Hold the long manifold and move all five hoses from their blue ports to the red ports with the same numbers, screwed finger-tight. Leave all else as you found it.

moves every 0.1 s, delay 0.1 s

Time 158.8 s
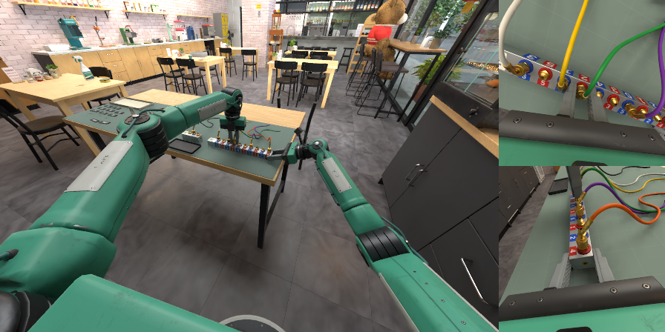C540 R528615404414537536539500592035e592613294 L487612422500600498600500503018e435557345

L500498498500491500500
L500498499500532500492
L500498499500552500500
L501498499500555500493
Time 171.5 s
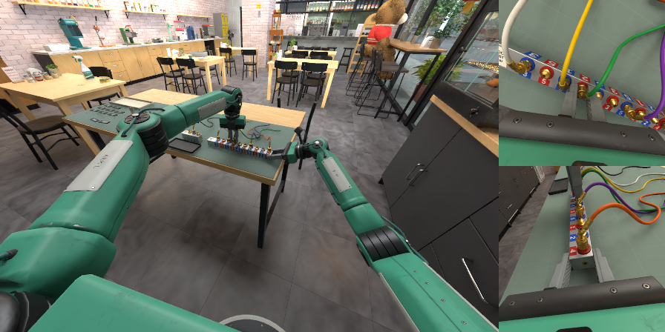C540 R522615406414537536539500592035e586613296 L481612424500600499594500466015e429557346

L500498498500556500500
L500498498499556500500
L500498498499552500510
L500498498500532500503
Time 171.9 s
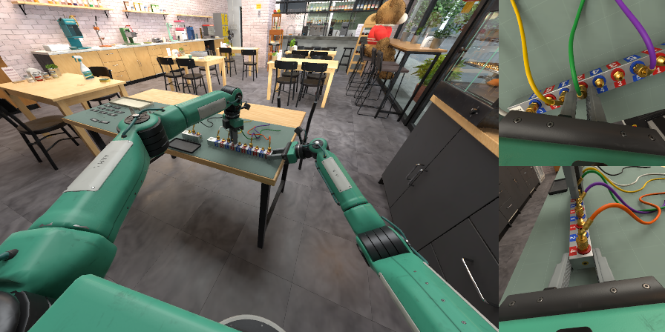C540 R522615406414537536539500592035e586613296 L481612424499600499539499408016e429557346

L501498498500508500500
L501499499500479500500
L500499499500456500500
L500499498500446500500
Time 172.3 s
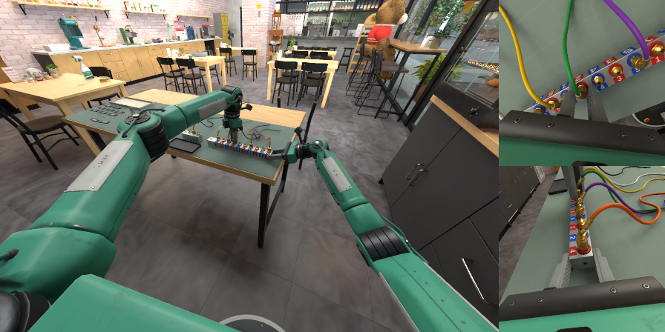C540 R528615404414537536539500592035e592613295 L487611422499600498559499420018e435557345

L500499498500444500500
L501499499500445500500
L500499499501445501500
L500499498501445501500e505496501
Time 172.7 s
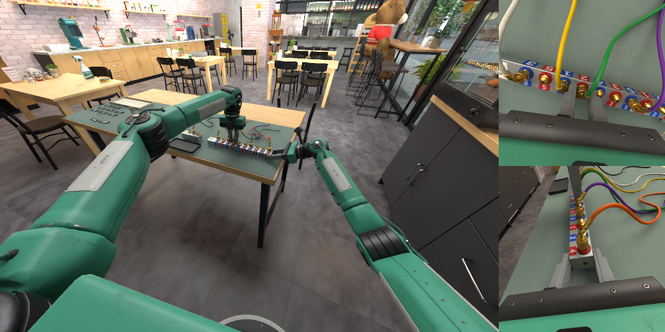C540 R522615406414537536539500592035e586613296 L481612424499600499600500491018e429558346

L500498498500452500492
L500498499500490500500
L500499499500533500500
L500499499500552500500
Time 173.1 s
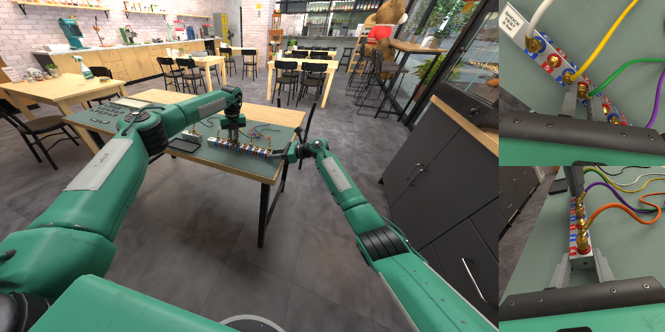C540 R522615406414537536539500592035e586613296 L481611424499600498600501506015e429556346

L500499499500556500493
L500499499500556500500
L500499499500555500500
L501499499500555500500
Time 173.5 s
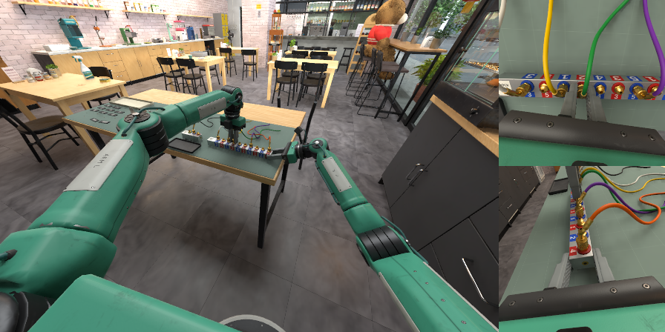C540 R522615406414537536539500592035e586613296 L481611424499600499571500430015e429557346

L501499499500551499510
L501499498499533500503
L500499498500508500500
L500498498500479500500
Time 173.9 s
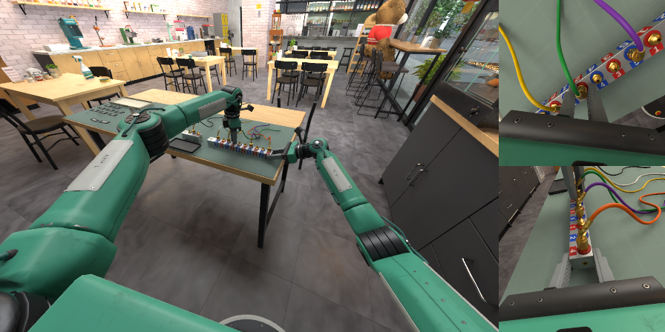C540 R522615406414537536539500592035e586613296 L481612424499600499531499405018e429557346

L500498499500456500500
L501499499500446500500
L501499498501444501500
L500499498501445501500
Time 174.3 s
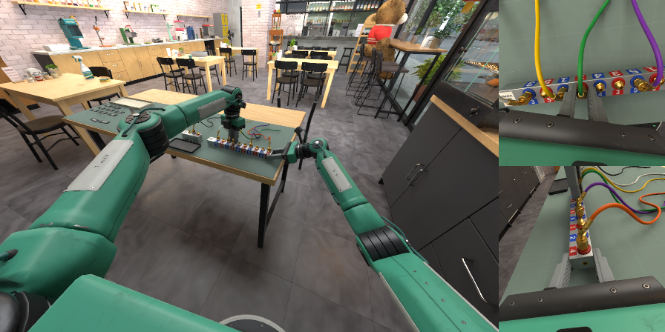C540 R522615406414537536539500592035e586613296 L481612424499600498587500450018e429557346

L500498499500444500500
L500499499500445500500
L500499498500452500492
L500499498500490500500
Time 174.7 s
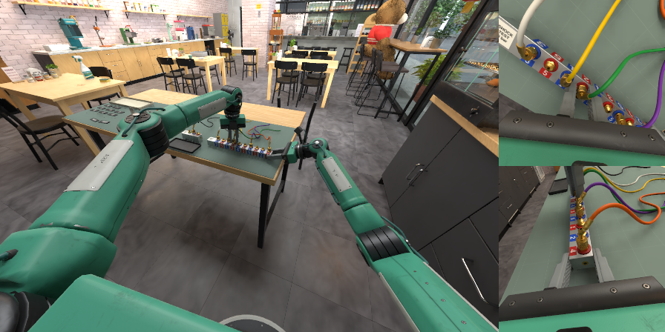C540 R522615406414537536539500592035e586613296 L481612424500600498596501527015e429557346

L500498499500532500500
L500498499500552500493
L500498498500556500500
L500498498500556500500
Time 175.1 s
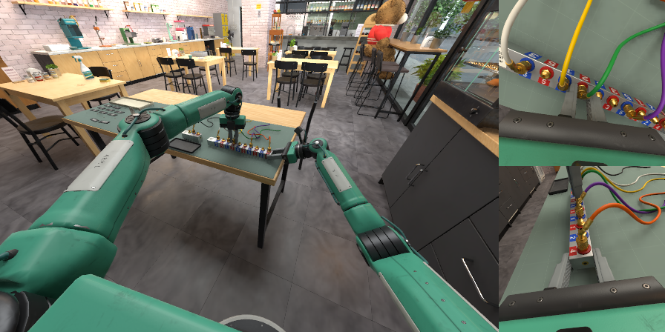C540 R522615406414537536539500592035e586613296 L481612424499600498594500465015e429557346

L500498498500555500500
L500498498500555499500
L501498498500551499510
L501498498500533500503
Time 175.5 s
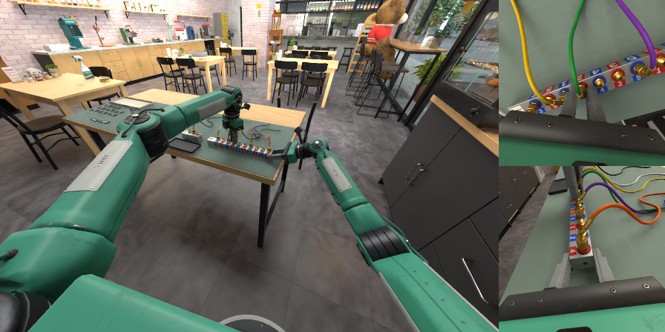C540 R522615406414537536539500592035e586613296 L481612424500600499539499408018e429557346

L500498498500512500500
L500499499
L500499499500500500500
hold
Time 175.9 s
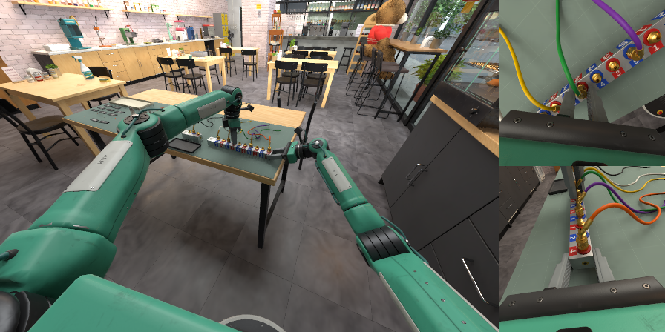C540 R522615406414537536539500592035e586613296 L481611424499600499529499404018e429557346

hold
hold
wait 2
L500499499500497500500
L500499499500481500500
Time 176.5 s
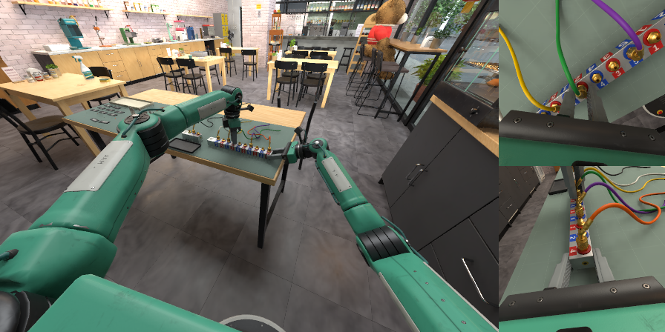C540 R522615406414537536539500592035e586613296 L481611424499600499531499405018e429557346

L501499498500464500500
L501499498500457500500
L500499498500455500500
L500499499500455501500
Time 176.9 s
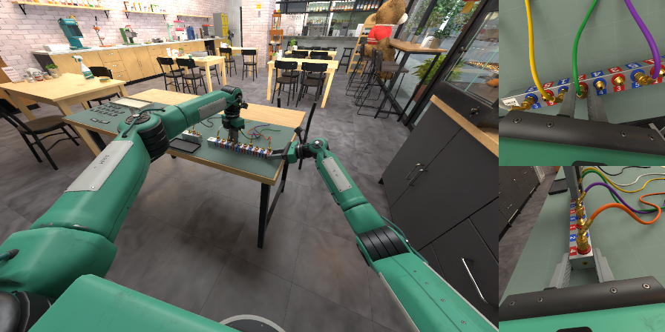C540 R522615406414537536539500592035e586613296 L481611424500600498579499438018e429558346

L500499499501455501500
L501499498501455500500e504496501
L500498498500455500500
L500498499500454500500
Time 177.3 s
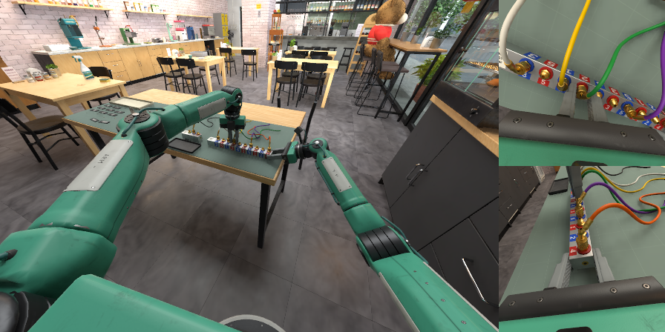C540 R522615406414537536539500592035e586613296 L481611424500600498600500502018e429556346

L500500499500462500492
L500499498500497500500
L500499498500535500493
L500499498500552500500
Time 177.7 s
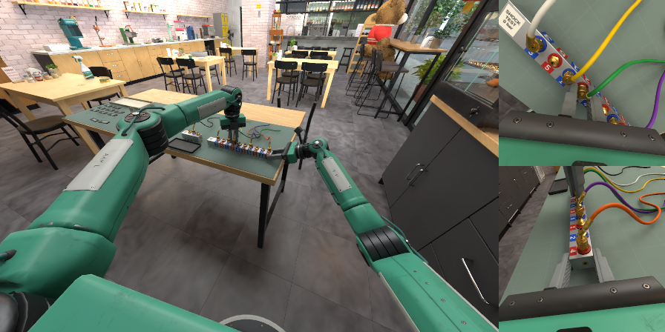C540 R522615406414537536539500592035e586613296 L481612424500600498600500508015e429556346

L500499498500555500500
L500499498500556500500
L500499498500556500500
L500499498500556500500
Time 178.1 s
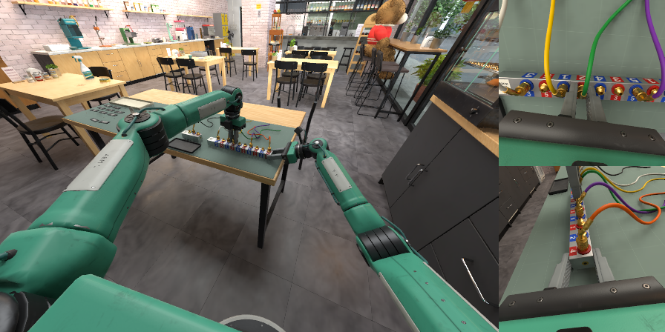C540 R522615406414537536539500592035e586613296 L481612424499600499573500432015e429557346

L500499498500552500510
L500499498499532500503
L500499498499508500500
L501498499500479500500
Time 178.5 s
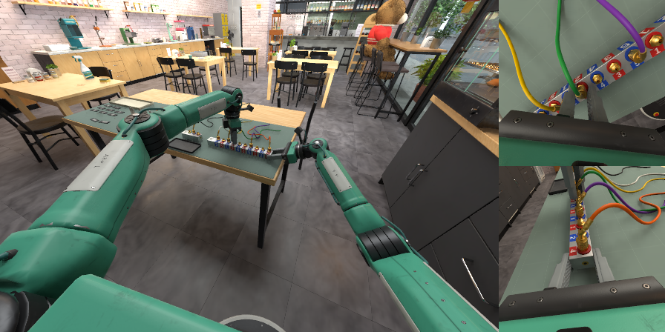C540 R522615406414537536539500592035e586613296 L481612424499600498533499406018e429557346

L501498499501456500500
L500498499501446500500
L500499498500444500500
L500499498500444500500
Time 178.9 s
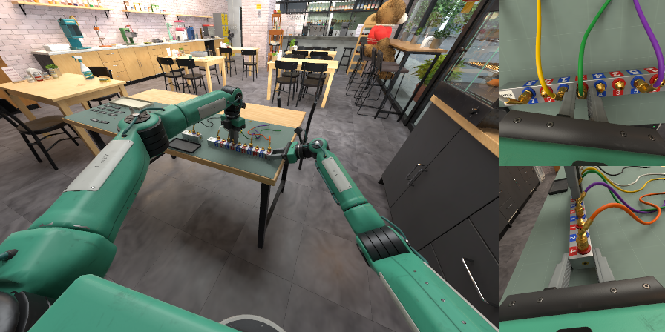C540 R522615406414537536539500592035e586613296 L481612424500600498588500452018e429557346

L500499499500444501500
L500498499501444501500
L501498498501452500492
L500499498500491500500
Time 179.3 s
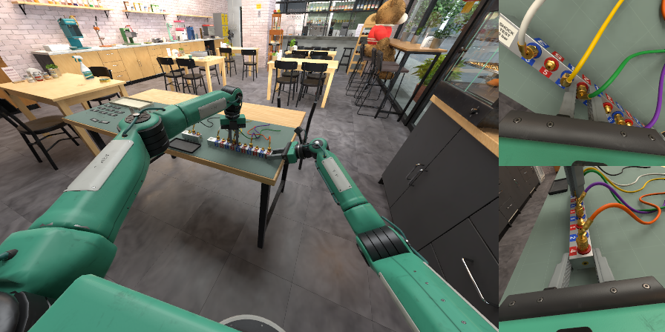C540 R522615406414537536539500592035e586613296 L481612424499600499596501529015e429557346

L500499499500532500500
L500499499500551500500
L500499499500556500493
L500499499500556500500
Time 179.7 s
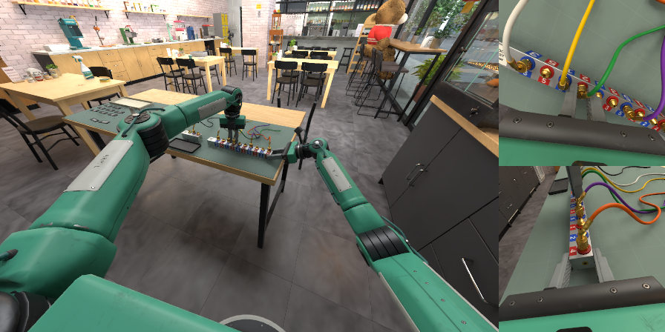C540 R522615406414537536539500592035e586613296 L481612424499600499595500467015e429557346

L500499499500556500500
L500499499500555500500
L500499499499552500510
L500499498499533500503
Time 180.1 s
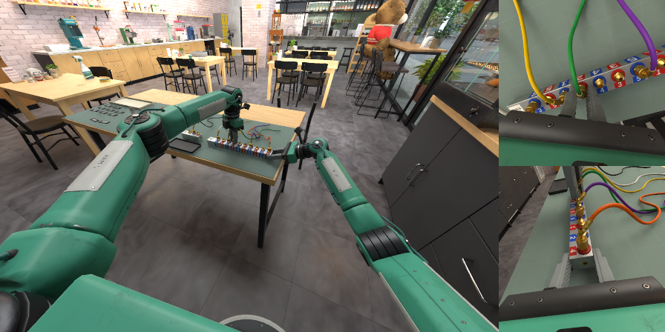C540 R522615406414537536539500592035e586613296 L481612424499600499541499409021e429557346

L501499498500508500500
L501499498500479500500
L500498499500456500500
L500498499501446500500
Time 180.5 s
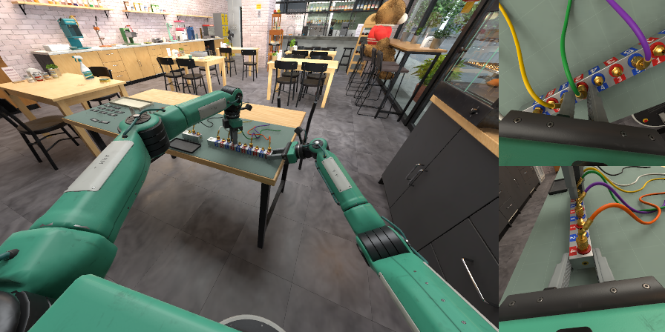C540 R522615406414537536539500592035e586613296 L481612424499600498561499421018e430558346

L501499498501445500500
L500499498500444500500
L500499498500444500500
L500499499500445501500e507497500
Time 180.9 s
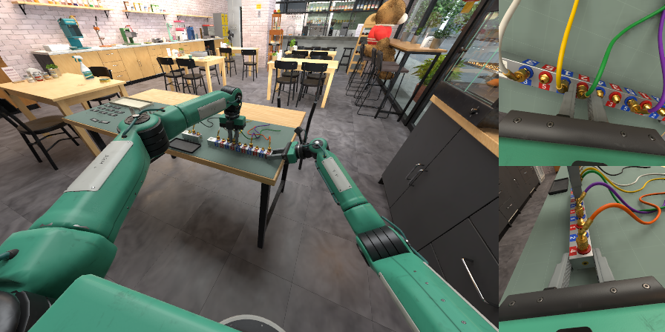C540 R522615406414537536539500592035e586613296 L481612424500600498600500492018e429558346

L500499499500452501492
L501498499501490500500
L500499498500532500500
L500499498500552500493
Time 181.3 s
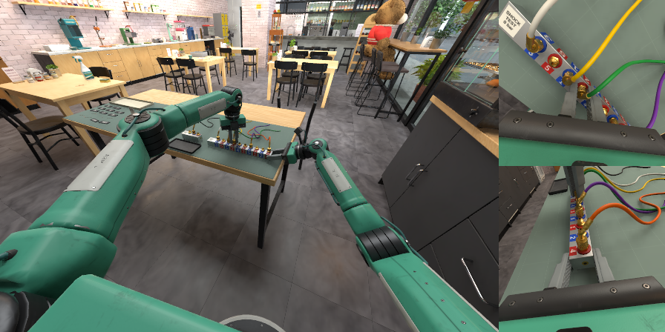C540 R527615404414537536539500592035e592613295 L487612422499600499600501509015e435556345

L500499498500556500500
L500499498500556500500
L500499498499556500500
L500499498499556500500
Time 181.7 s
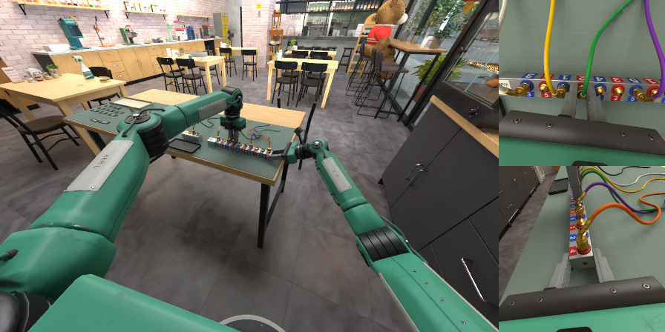C540 R527615404414537536538500592035e592613295 L487612422499600499573500432015e435557345

L500498498500552500510
L500498498500532499503
L500499498500507500500
L500499499500478500500
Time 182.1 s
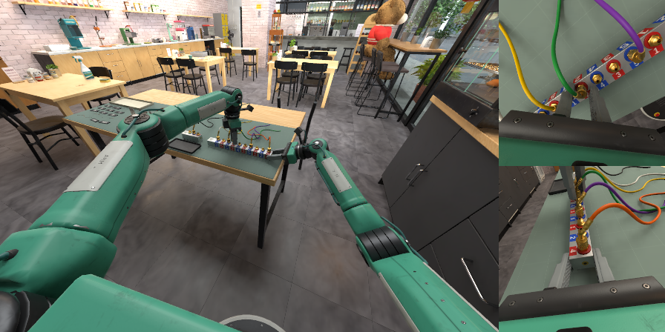C540 R527615404414537536539500592035e592613295 L487611422499600499533499406018e435557345

L501499499500456500500
L500499498500447500500
L500499498500445500500
L500498499500444500500
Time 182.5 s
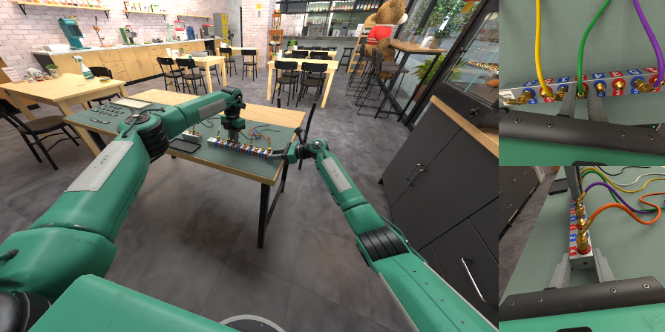C540 R527615404414537536539500592035e592613295 L487612422500600498588499452018e435557345

L500498499500444501500
L501499498500445501500
L501499498501452500492
L500499498501491500500
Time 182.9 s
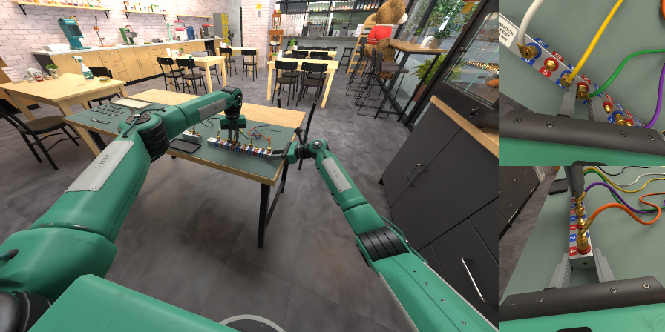C540 R527615404414537536538500592035e592613295 L487612422500600499596501530015e435557345

L500499499500532500500
L500499499499552500493
L500499499500556500500
L500499499500556500500
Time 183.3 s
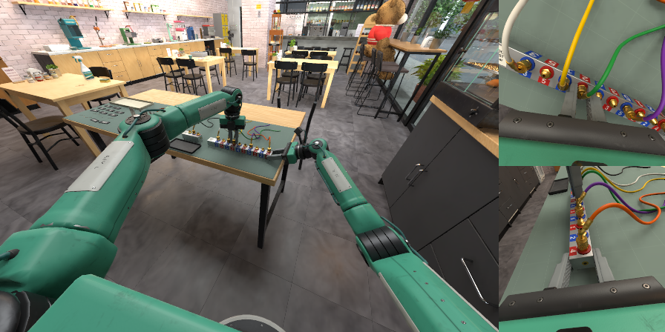C540 R527615404414537536539500592035e592613295 L487612422499600498594500467015e435557345

L500499499500555500500
L500498499500555499500
L500498499500551499510
L500498498500533500503
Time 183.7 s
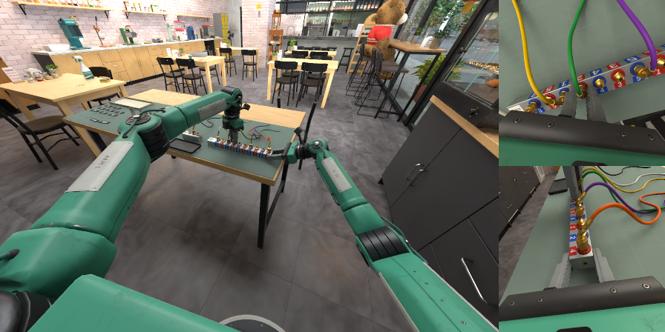C540 R527615404414537536539500592035e592613295 L487612422500600498541499409018e435557345

L500498498500512500500
hold
hold
hold
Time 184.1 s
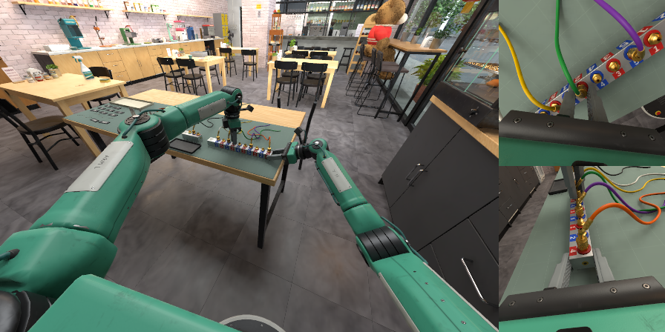C540 R527615404414537536539500592035e592613295 L486611422499600498531499405018e435557345

hold
hold
L501500499500497500500
L501500499500477500500
L500499499500456500500
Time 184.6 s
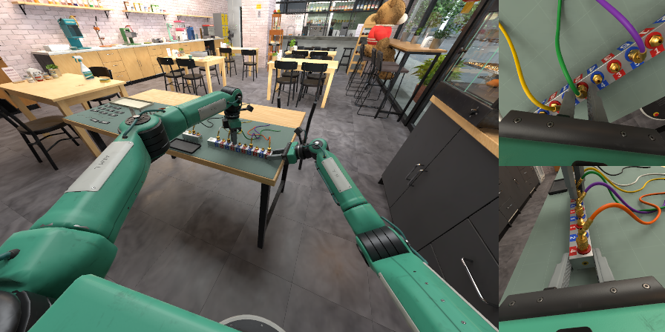C540 R528615404414537536539500592035e592613295 L487612422500600498545499411018e435558345

L500498498501447501500
L500499498501445501500
L500499498500445500500e505497500
L500499499500445500500
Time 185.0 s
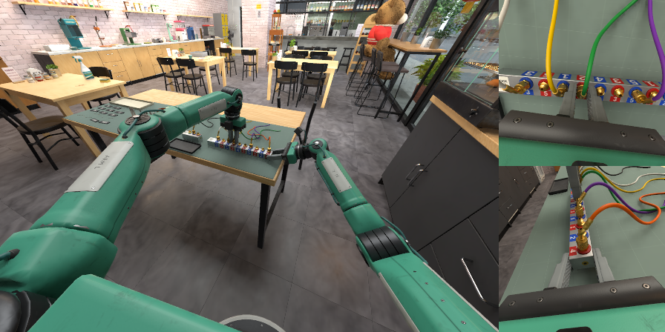C540 R527615404414537536539500592035e592613295 L486612422500600498596500472018e435557345

L501497499501445501500
L501498498500452500492
L500499498500491500500
L500499499500533500500
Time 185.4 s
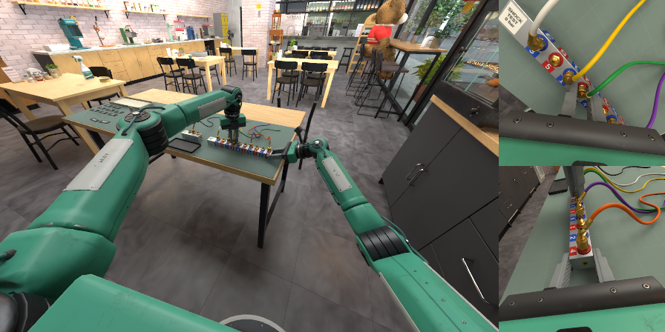C540 R522615406414537536539500592035e586613296 L481611424500600498597501525015e429556346

L500499499500551500500
L500499499500555500493
L500499499500556500500
L500499499500556500500
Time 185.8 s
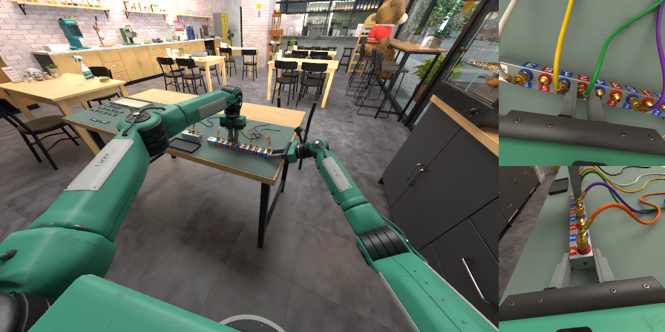C540 R522615406414537536539500592035e586613296 L481611424499600498585500447015e429556346

L500499499500555499500
L500499499500551499510
L500499499500533500503
L500499498500508500500
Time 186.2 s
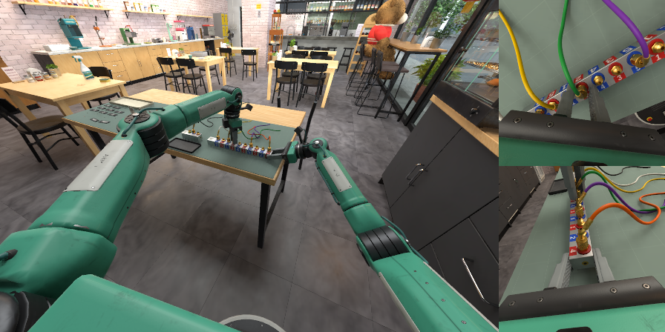C540 R522615406414537536539500592035e586613296 L481611424499600499532499405023e429557346

L500499498500479500500
L500498498500456500500
L501498498500446500500
L501499499500444500500
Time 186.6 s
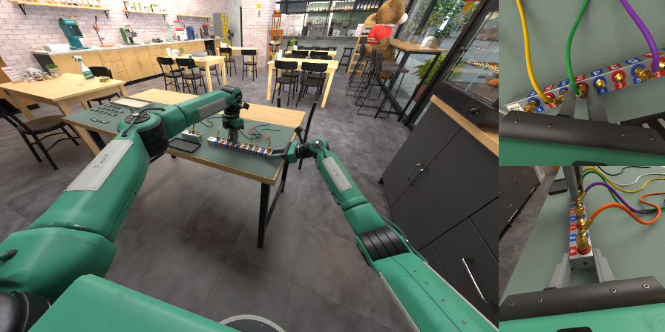C540 R522615406414537536539500592035e586613296 L481611424500600498575499434018e429557346

L500499499500444501500
L500499498500444501500
L500498498501444501500
L500499499501452500492
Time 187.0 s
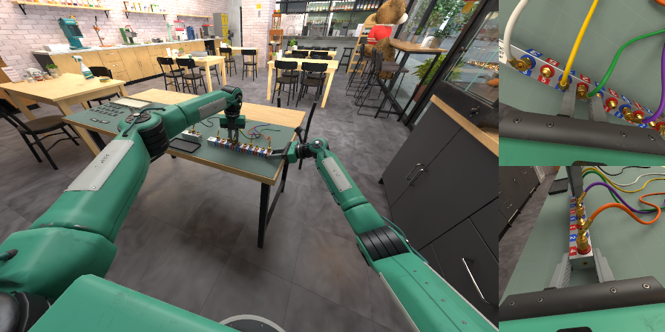C540 R522615406414537536539500592035e586613296 L481611424499600498599501512018e429557346

L500499499500491500500
L500499498500532500493
L500499498500552500500
L500499498500555500500
